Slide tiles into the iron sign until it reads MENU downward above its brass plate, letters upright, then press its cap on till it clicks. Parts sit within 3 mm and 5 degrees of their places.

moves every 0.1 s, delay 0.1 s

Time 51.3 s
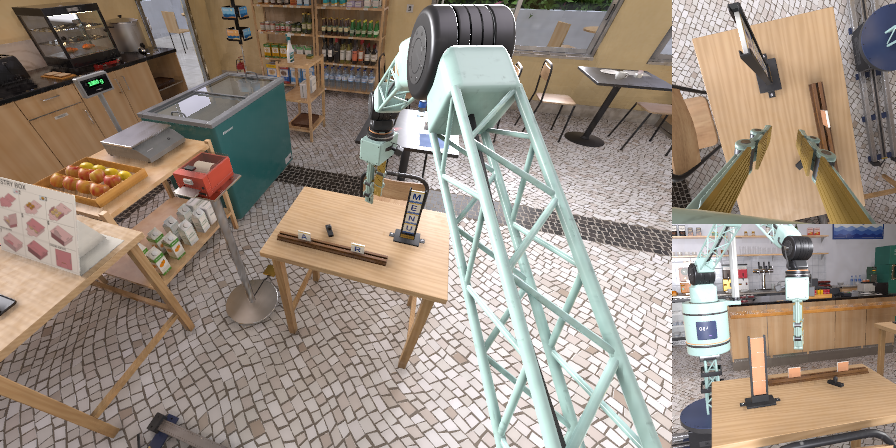C543 R535665474500600499436499423050e543525371

R455526503501519501500
R455527504501519501500
R456526503501519501500
R457525503501520501500
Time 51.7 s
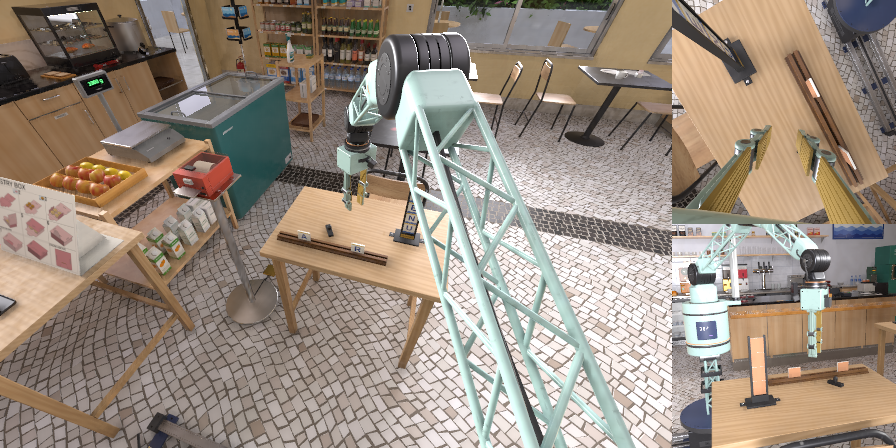C543 R516676476501600499417500444050e532534375

R461524503501519501500
R468521502501517501500
R474521502501515501500
R480525502501509501500
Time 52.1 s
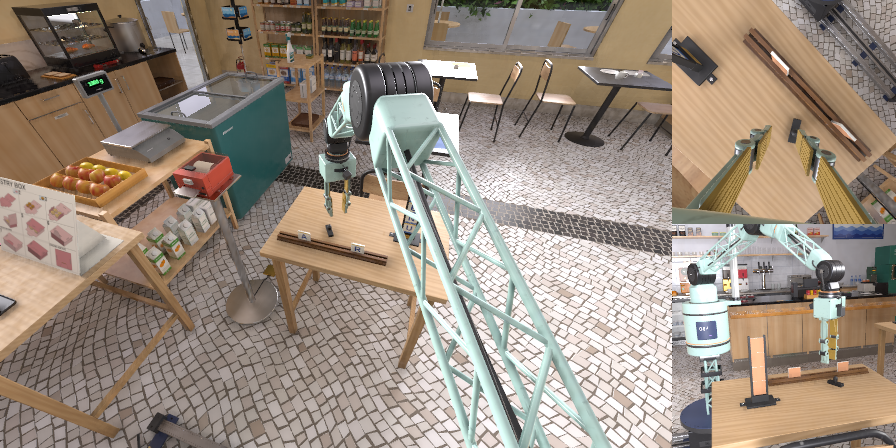C543 R500686477501600499405500468050e522543377

R482529502501503501500
R488525501
R495517500
R500506500
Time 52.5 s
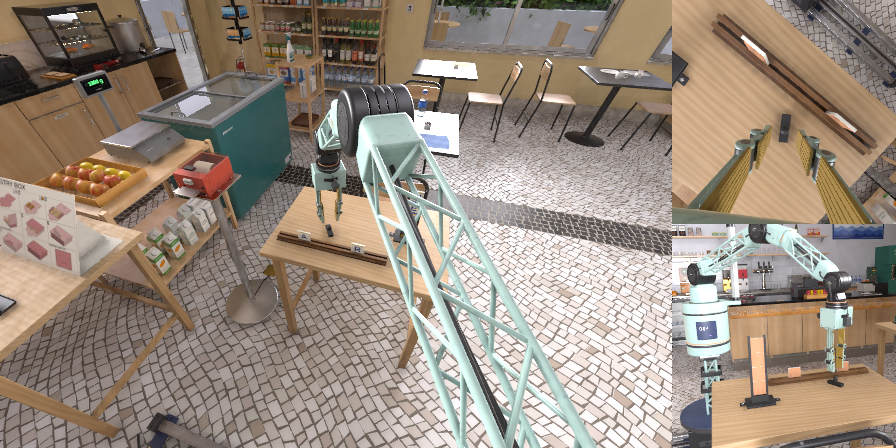C543 R493696477501600499403500476050e517552379

R501502500
hold
hold
hold
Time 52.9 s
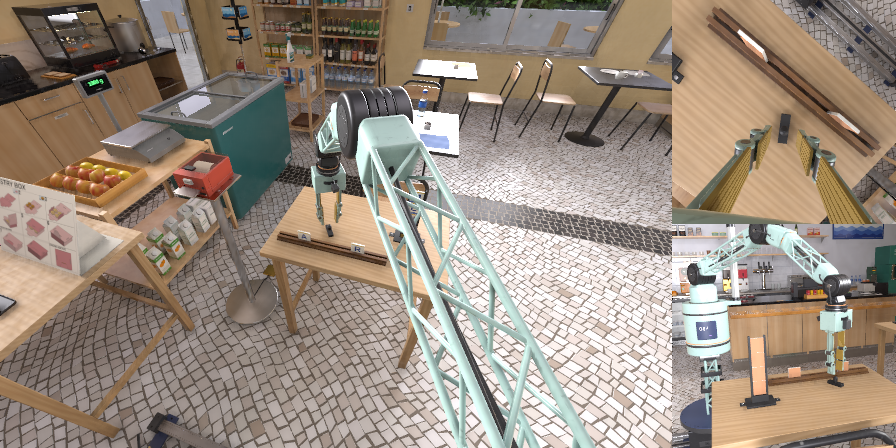C543 R493698477500600500403500476050e517553379

hold
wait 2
R500505500
R500511500
R500520500
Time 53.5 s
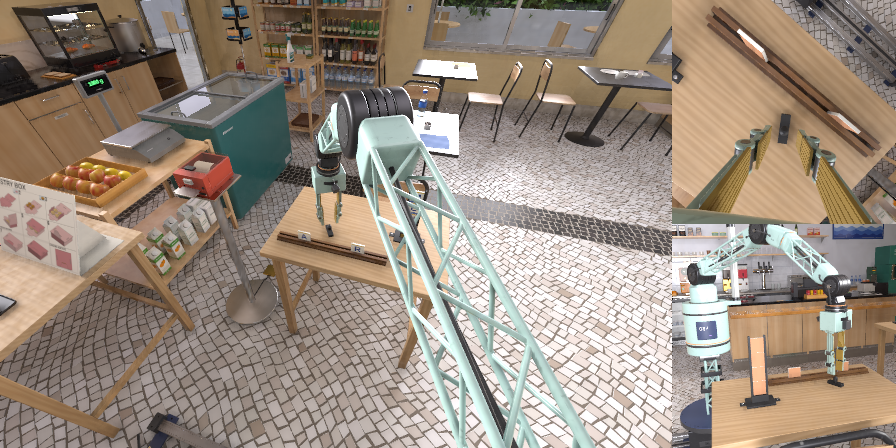C543 R493700477500600500403500476050e517554379

R500524500
R500524500
R500520500
R500514500
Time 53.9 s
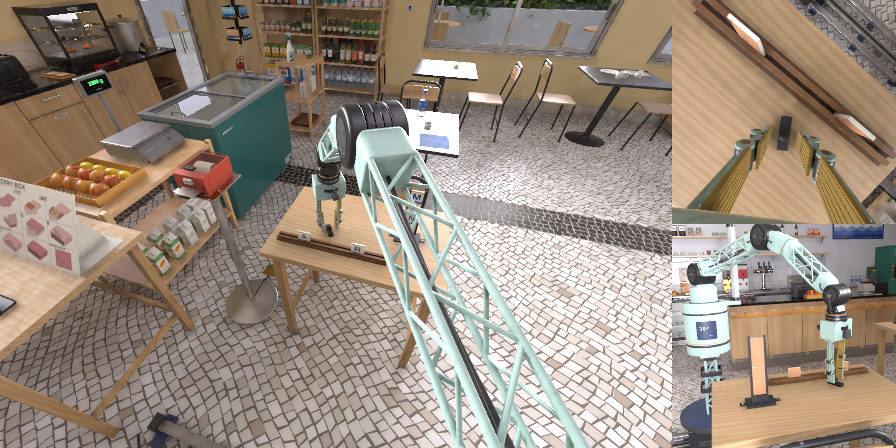C543 R493708477500600499403500476050e517559381

R500509500
R500504500
hold
hold
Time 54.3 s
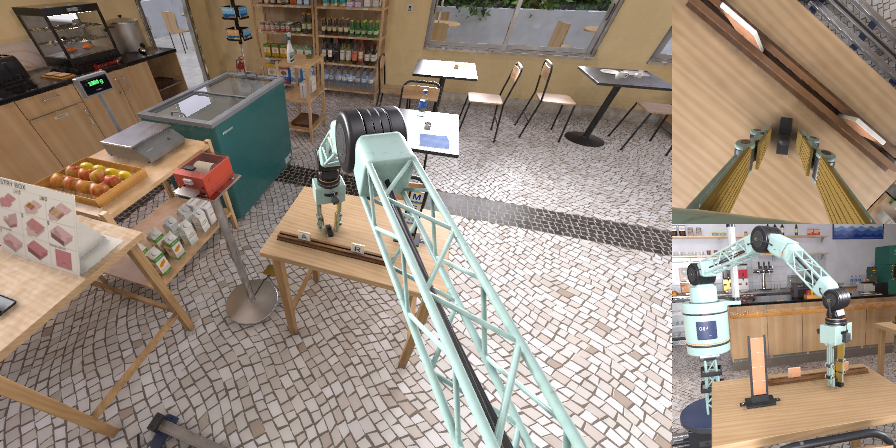C543 R493712477500600500403500476050e517562382

R500499500500500500460
R500500500500500500460
R500500500500500500460
R500500500500500500460
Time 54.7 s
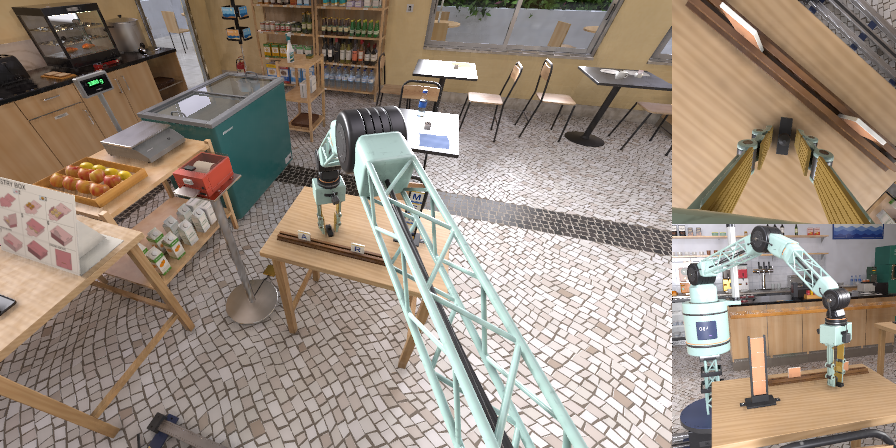C543 R493712477500600500403500476038e517562382

R500500500500500500469
hold
R500499500
R500494500
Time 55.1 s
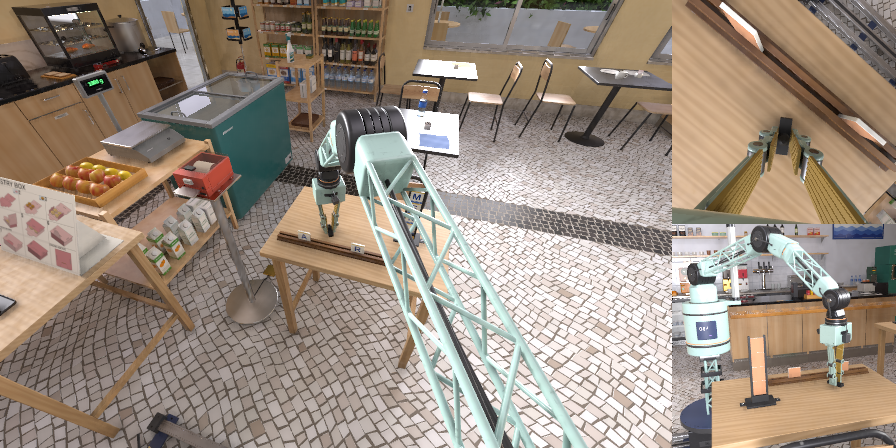C543 R493712477500600500403500476022e517562382

R500486500
R500476500
R500471501
R500476500
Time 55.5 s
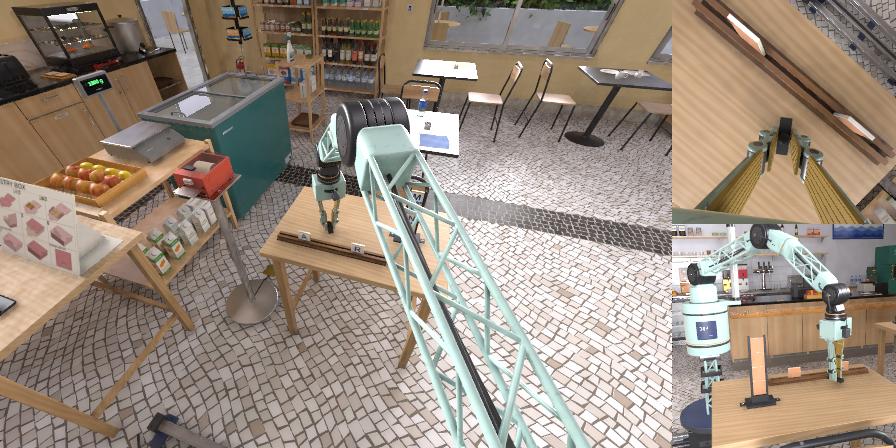C543 R493705477500600501403500476022e517558380

R500484500
R500493499
hold
hold
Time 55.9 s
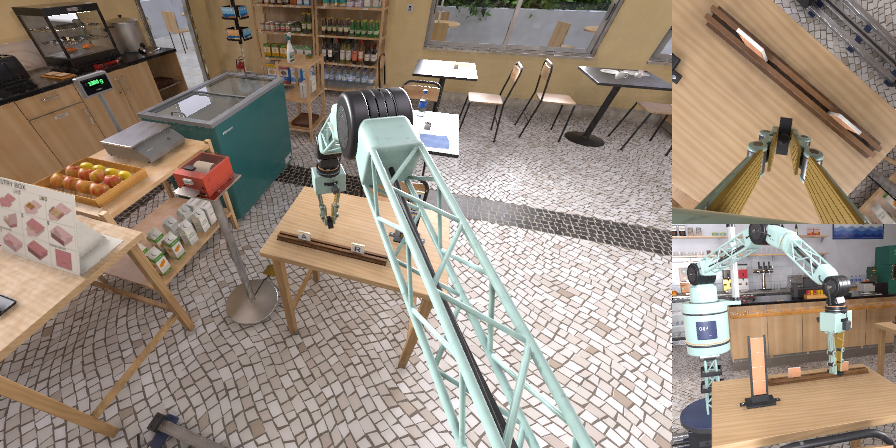C543 R493699477500600500403500476022e517553379

hold
R504496500500498500500
R511490499500496500500
R521480498500491500500
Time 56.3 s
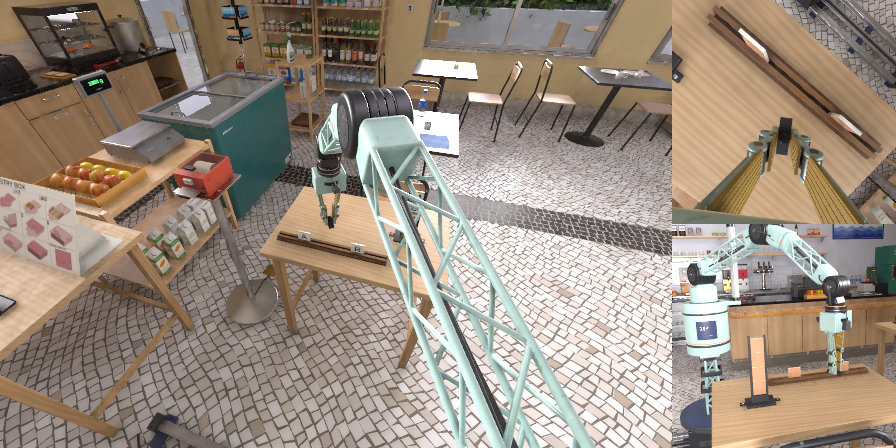C543 R494699477500600500403500474022e517553379

R529472497500487500500
R535465496500484500500
R539463495499483500500
R540461494498482500500
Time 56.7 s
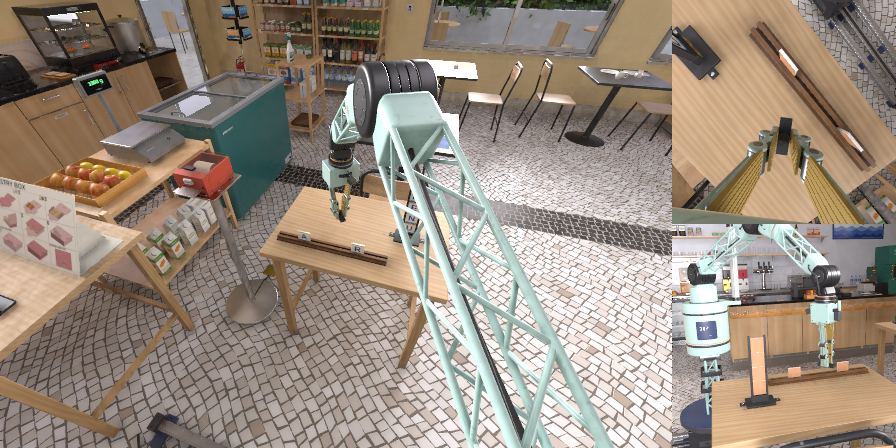C543 R506687476500600502410500456022e524542377

R540462495498482499500
R541462495499482499500
R541462496499483499500
R541462495499482499500
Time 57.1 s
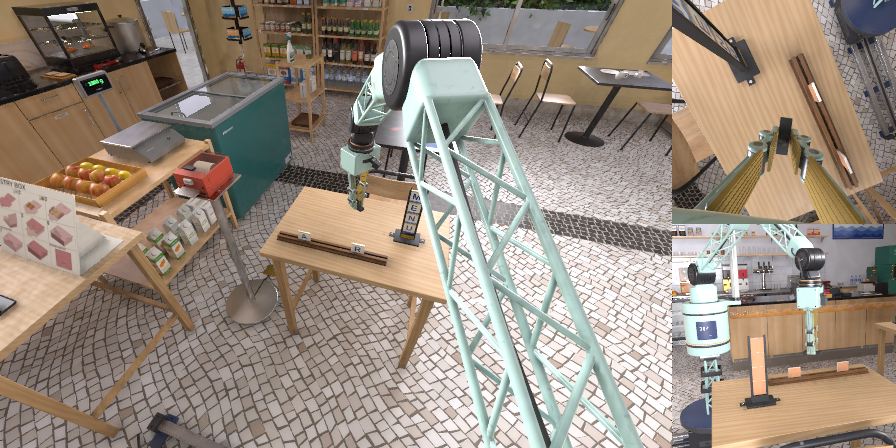C543 R523671474499600502425500434022e535528372

R541462496498482499500
R540462495499482499500
R540463496499482499500
R538466495499482499500
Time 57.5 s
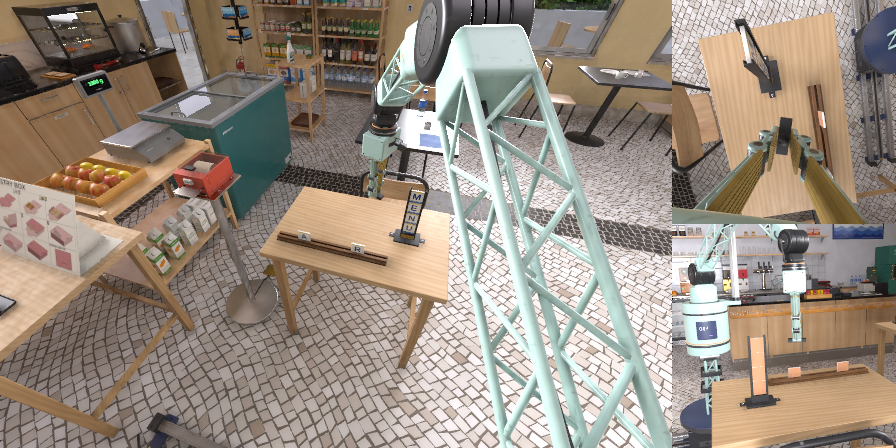C543 R540656472499600501444500417022e545517367

R535471496499483499500
R533479496499484499500
R534483496499487499500
R541488496499493499500
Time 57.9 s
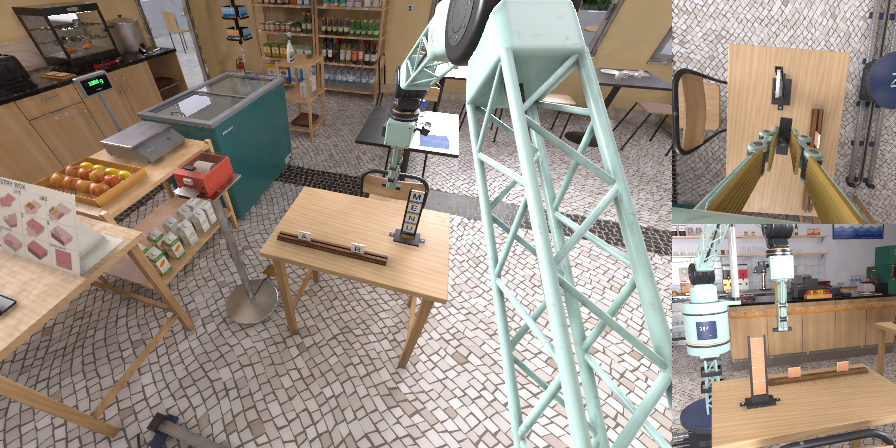C543 R554645470499600501466500406022e554510363

R547492495
R545499495
R537503495500500500500
R525505497
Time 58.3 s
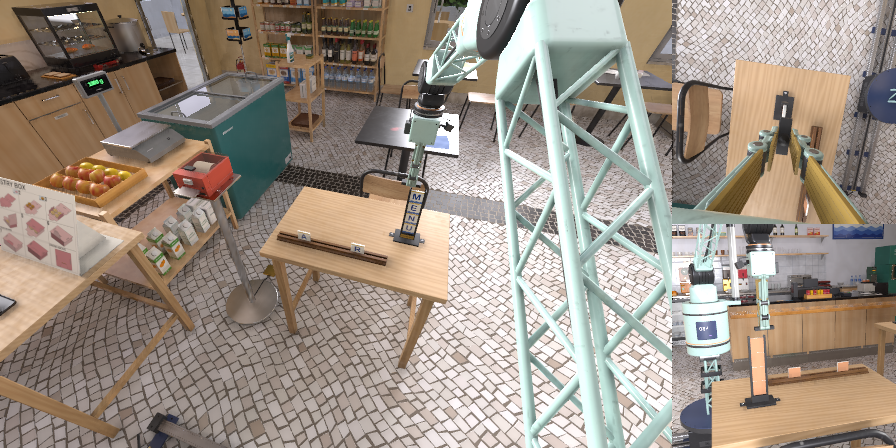C543 R572642468499600500470500405022e564508361

R515503498
R507501499
hold
hold
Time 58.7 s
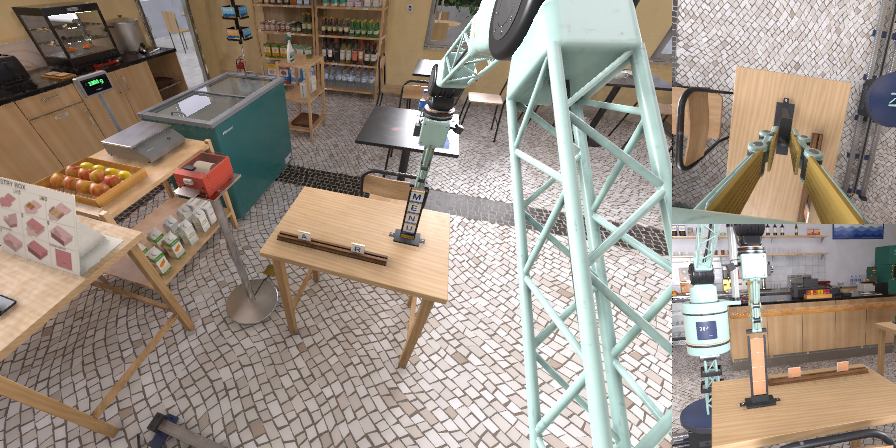C543 R578643467499600500470500405022e568508361

hold
R500503500
R500506500
R500509500
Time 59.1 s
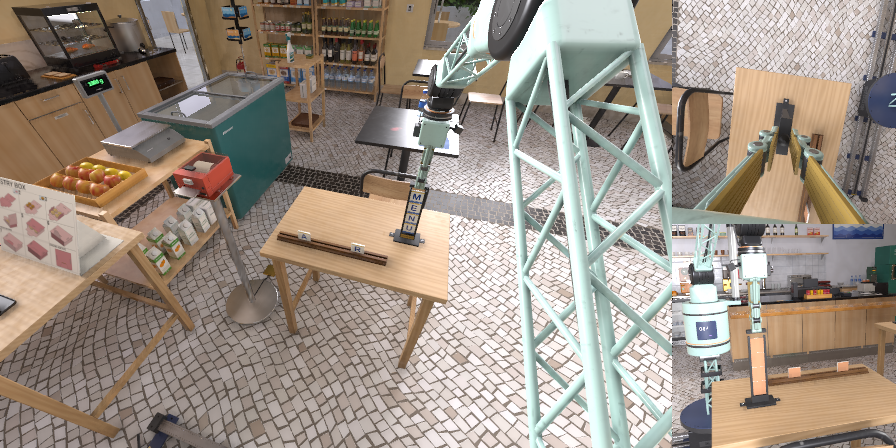C543 R578644467500600500470500405022e568508361

R500509500
R500509500
R500509500
R500508500
